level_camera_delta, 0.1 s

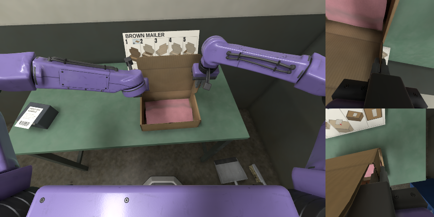R 165 490 433, -1 98 19, 100 0 5, 6. L -107 494 419, -5 80 60, -100 1 -10, 6. Base. Head 0 58. Camera 1513, 0 85 52, 100 0 0

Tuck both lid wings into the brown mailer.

R499517477522507503498 L505515478522493500498 B500500500
